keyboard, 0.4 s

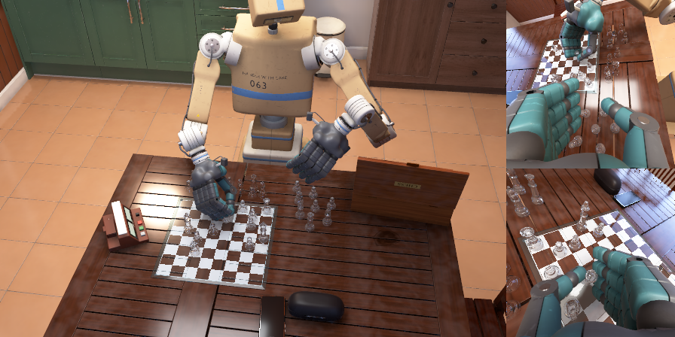R -123 1296 1271, 41 70 -59, -66 -22 -72, 10, tips 0 -22 181, 43 14 184, 14 14 184, -14 14 184, -43 14 184. L 139 1173 1350, -67 73 -15, 4 23 97, 39, tips 0 34 180, 43 -31 184, 14 -31 184, -14 -31 184, -43 -31 184. Camera 1353, -1 66 75, 100 2 0

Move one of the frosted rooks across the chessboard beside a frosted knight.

R> z12 thumb 0 -7 0 index 0 8 0 middle 0 8 0 ring 0 9 0 little 0 8 0
